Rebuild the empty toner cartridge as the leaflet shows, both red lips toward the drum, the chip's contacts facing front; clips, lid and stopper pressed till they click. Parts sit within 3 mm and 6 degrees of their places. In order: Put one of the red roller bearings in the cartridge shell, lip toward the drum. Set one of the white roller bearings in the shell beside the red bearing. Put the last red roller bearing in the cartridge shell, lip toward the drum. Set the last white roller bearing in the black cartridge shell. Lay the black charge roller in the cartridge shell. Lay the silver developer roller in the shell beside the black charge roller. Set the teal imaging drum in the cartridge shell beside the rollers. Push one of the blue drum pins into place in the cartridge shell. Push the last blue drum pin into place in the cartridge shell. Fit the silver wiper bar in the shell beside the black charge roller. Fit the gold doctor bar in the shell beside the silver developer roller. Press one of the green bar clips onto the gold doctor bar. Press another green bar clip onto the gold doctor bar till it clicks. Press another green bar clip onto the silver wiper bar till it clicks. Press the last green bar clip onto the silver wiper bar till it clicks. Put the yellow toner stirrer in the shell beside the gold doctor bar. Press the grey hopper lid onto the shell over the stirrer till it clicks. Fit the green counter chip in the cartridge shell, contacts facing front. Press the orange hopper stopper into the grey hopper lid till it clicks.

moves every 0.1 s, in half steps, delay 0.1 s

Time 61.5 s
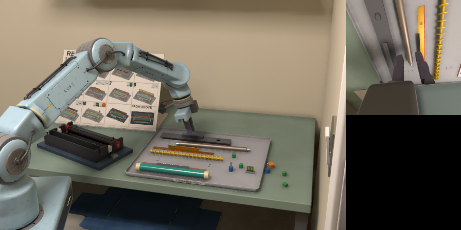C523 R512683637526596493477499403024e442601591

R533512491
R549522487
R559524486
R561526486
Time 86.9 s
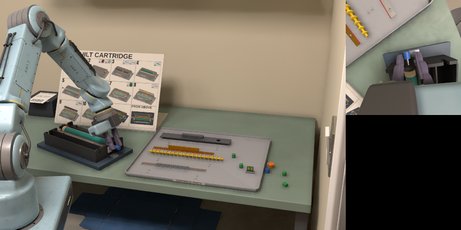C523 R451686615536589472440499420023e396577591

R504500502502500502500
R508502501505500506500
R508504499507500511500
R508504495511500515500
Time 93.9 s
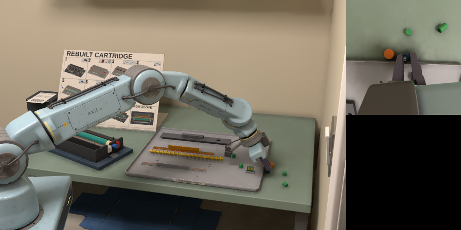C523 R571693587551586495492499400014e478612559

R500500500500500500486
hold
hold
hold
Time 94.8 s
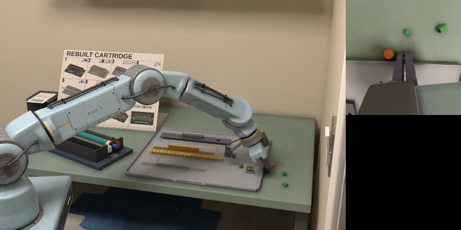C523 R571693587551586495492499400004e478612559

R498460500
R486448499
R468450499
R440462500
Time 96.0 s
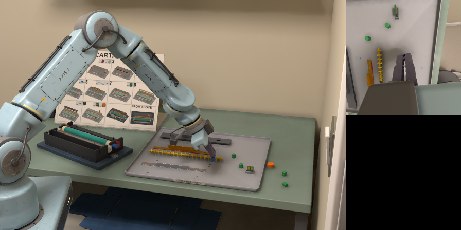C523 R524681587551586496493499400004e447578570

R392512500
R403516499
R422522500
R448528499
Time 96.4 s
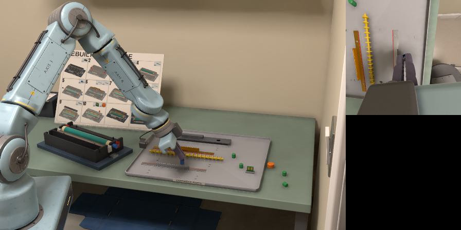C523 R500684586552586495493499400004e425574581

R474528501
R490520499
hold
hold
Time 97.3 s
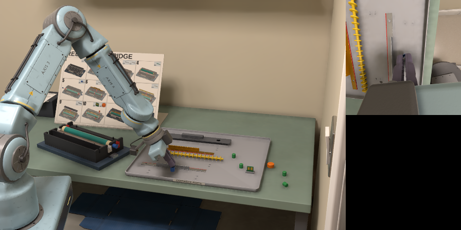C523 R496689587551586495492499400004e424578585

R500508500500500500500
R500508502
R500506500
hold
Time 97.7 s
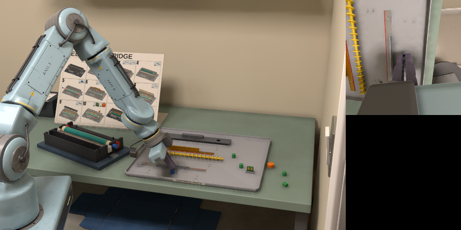C523 R496691587551586496492499400004e424579586

hold
R500502500500502500510
R500502500500502500508
hold
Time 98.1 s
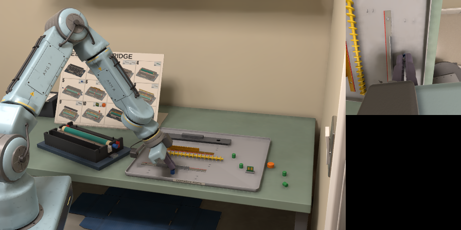C523 R496691587551586495492499400013e424580587

hold
hold
hold
R500486500
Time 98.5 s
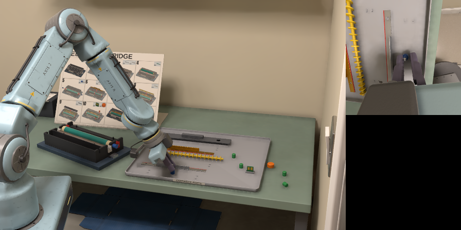C523 R496692587551586495492499400014e424580587

R500470500498498502500
R500454500495496507500
R500448500489494515508
R498460500480488526500
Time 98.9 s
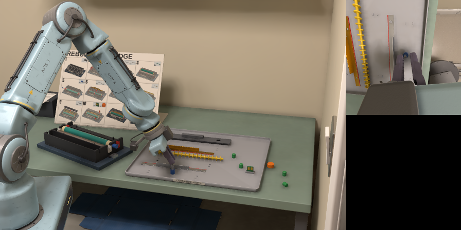C523 R496683587546588493495495400015e426571578

R498474500473484535500
R498484502470480543500
R496488502469478549500
R494496501471478551500
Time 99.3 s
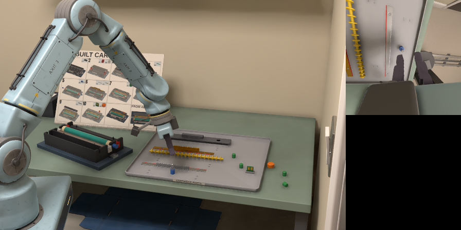C523 R496678587523595480511477403022e436568567

R494498501473478553500
R494498501475478557500
R494500501478478558500
R494500501481478558500
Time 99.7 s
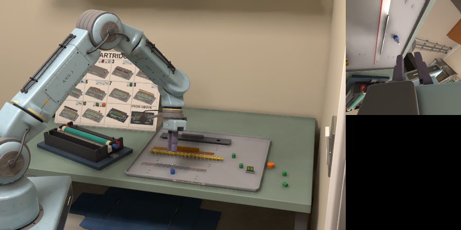C523 R494677587485591460542469415022e453579566

R494500501484480560500
R494502503485482558500
R496502502487484553500
R496504502489486551500
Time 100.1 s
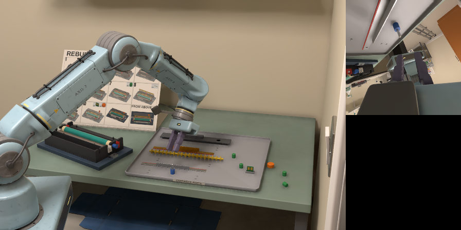C523 R493677588456573447564483425022e463596570

R496510500490488547500
R496516500494492539500
R496522500497496526500
R498522500497498514500
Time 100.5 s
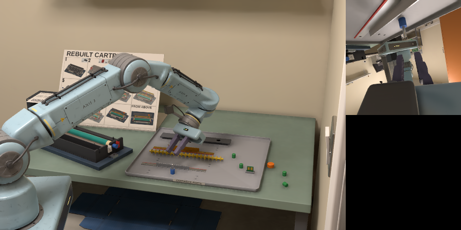C523 R493680588441555441571500429022e468611573

R500512500
hold
hold
hold
R502520498
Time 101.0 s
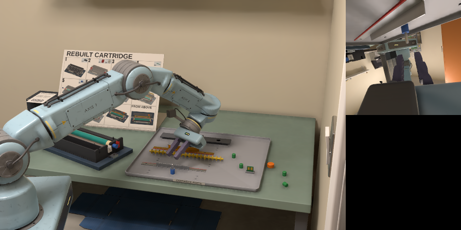C523 R493682588440554440571501430022e468613573

R502540496
R502548496
R502544498
R504534498
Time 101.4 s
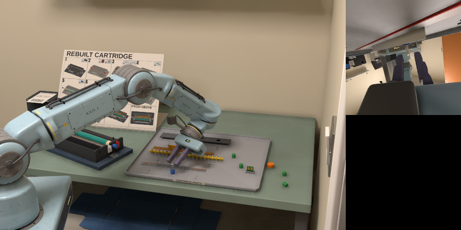C523 R493690587440553440571501430022e470620574

R504524498
R504512498
hold
hold
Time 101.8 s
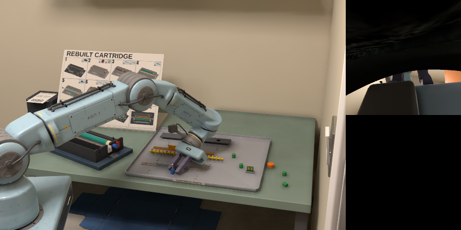C523 R494694587440553440571501430022e471622574

R498500500500500500486
hold
hold
hold
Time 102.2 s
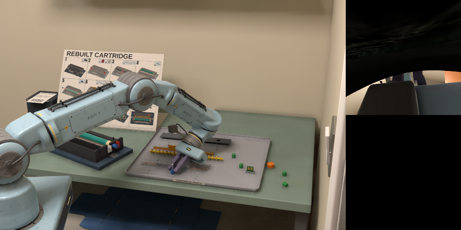C523 R494694587440554440571501430013e471622574

hold
R500500500500500500495
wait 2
R500478500
R496452502502498500500
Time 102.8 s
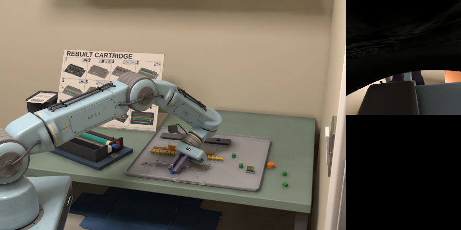C523 R494694587440553440571501430013e471621574

R481434512512496503500
R458432526523492508500
R432442545535486513500
R407460561548480515500
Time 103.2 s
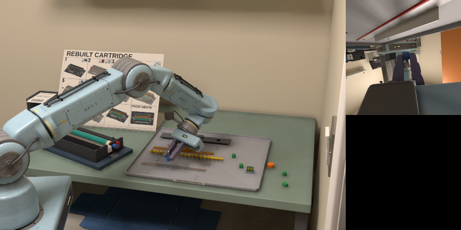C523 R487680591441559445574513434013e466604572

R400480566554478515500
R396490568557476513500
R394494570557474511500e463444494
R394496572557472509500
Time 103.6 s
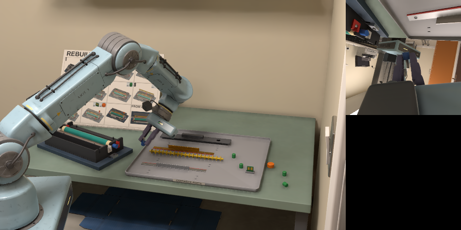C523 R465676606442572461581543460013e458589569

R394496572557470507500
R398494570555470505500
R394494572557470503500
R394496572556468501500
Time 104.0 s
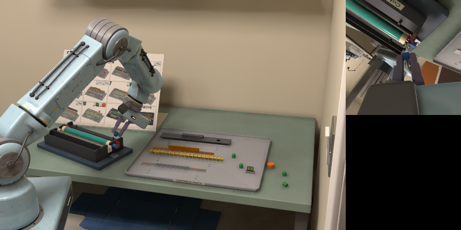C523 R444675619445580478583556495013e453583569

R398496570554468499500
R398494572554466495500
R394492572556466493500
R396494572553466491500
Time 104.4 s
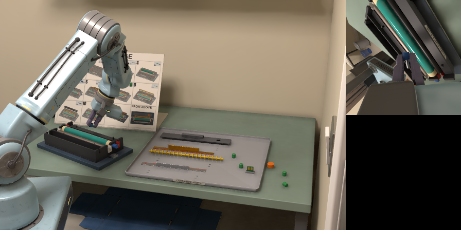C523 R421673635449586500579548538013e448579570

R396498572553466487500
R398504570551468485500
R412516563545472486500
R431530551537476488500
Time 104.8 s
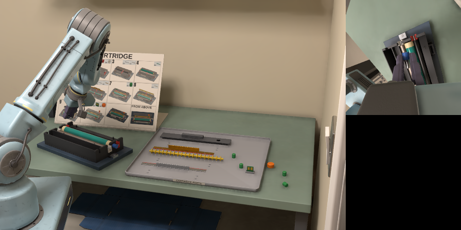C523 R395673652454586524566515574013e438580579

R461538530523486492500
R485540513510494497500
R498526504
hold
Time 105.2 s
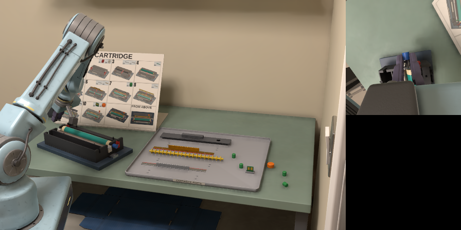C523 R388680658455584531559502580013e437585584

hold
hold
R500502500
R500506500
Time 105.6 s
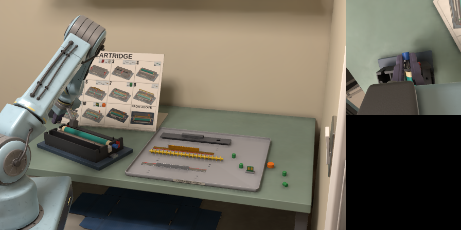C523 R388681658455584531559501580013e437585584

R500510500
R500510500
R500510500
R500512500
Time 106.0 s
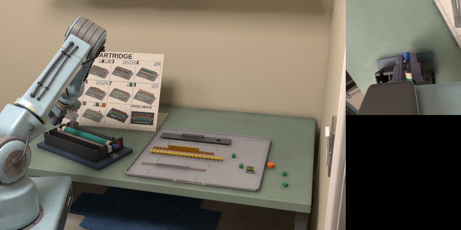C523 R388682658455584531559501580013e437586585

R502512500
R502510500
R502510500
R502508498
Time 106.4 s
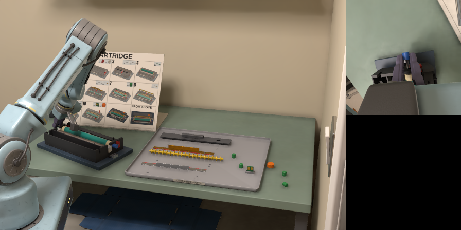C523 R388685658455584531559501580013e437588586

R504506496
R506502495500500498500
R506502497
R506502495495500492500
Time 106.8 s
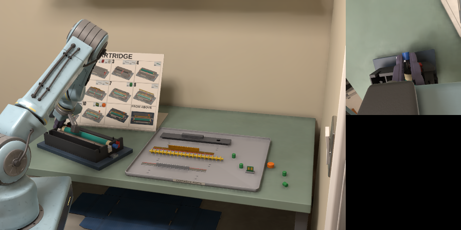C523 R389686657456584531559501581013e438588586

R506504495491500489500
R502502496491500489500
R502502498493500491500
R502500498495502494500
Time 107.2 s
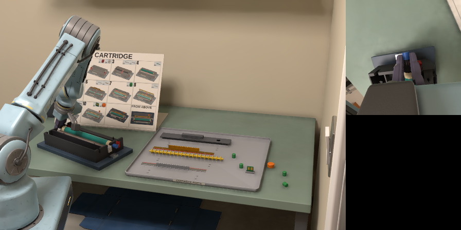C523 R390687656462589527559501581013e432585587

R500500498
R500500498500500500500
hold
R498500500500500500510
hold
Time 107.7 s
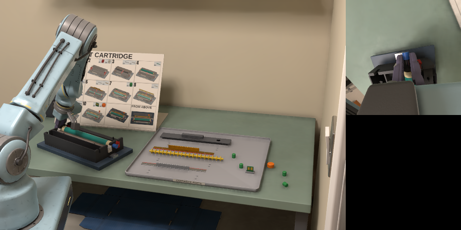C523 R390687656464590526560501580013e430584587

hold
hold
hold
R498500498498500498500
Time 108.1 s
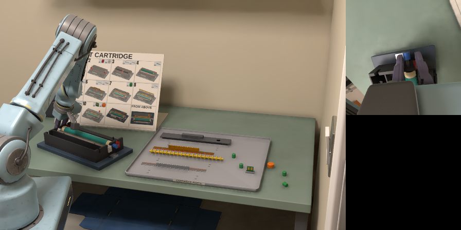C523 R390687656464590526560501580023e430584587

R494500499496500496500
R492502501493500491500
R494504503491500487500
R490504505486500481500
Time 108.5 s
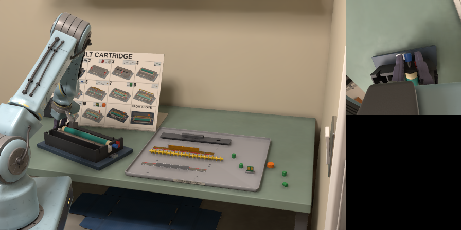C523 R389687656469592522560501580023e426583588

R491506507484500477500
R487506509482500476500
R489504509481500474500
R489504507484500475500
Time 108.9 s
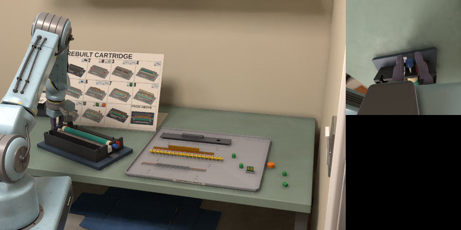C523 R386689658487599508560501580023e407583594

R492502505486500481500
R494502505489500487500
R496502504493500491477
R505502508
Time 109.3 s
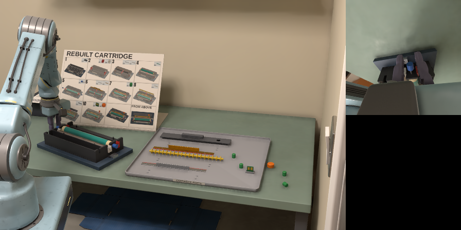C523 R385689659499600500560501580021e399586597

R511500513500500498500
R511500511
hold
hold
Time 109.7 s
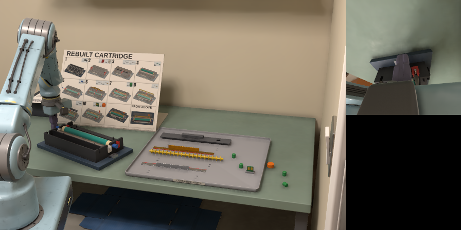C523 R386689661499600499560501580000e399587598

hold
R502502498
R506502495498498498500
R508500495
R506498495
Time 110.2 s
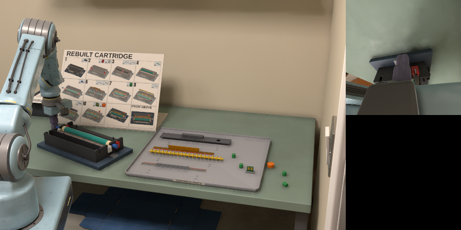C523 R387689660500600499559501581000e399587597

R506496495
R506496495
R508496495
R510498495
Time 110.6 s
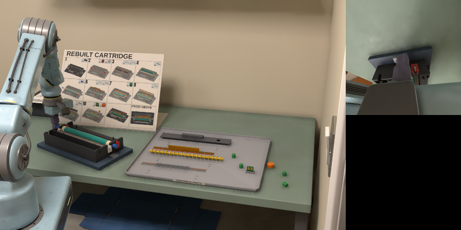C523 R388689659500600498559501581000e400586597

R509500493
R507500493
R506500495
hold
